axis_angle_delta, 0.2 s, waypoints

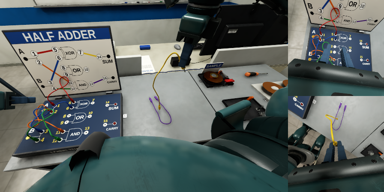R 319 -251 359, 0 1 -100, 56 -83 -1, 11. L 457 266 253, 59 -22 -77, -36 -93 -1, 30. Base. Head -22 50. Camera 100 -29 535, 60 -24 -77, -38 -93 0

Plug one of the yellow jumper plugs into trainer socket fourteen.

right position: 0.4 0.8 -3.2; rotation: 0.35 -0.77 -0.53 1.0; gripper: 0.0
left position: 0.0 0.0 0.0
base: 0.0 0.0 0.0
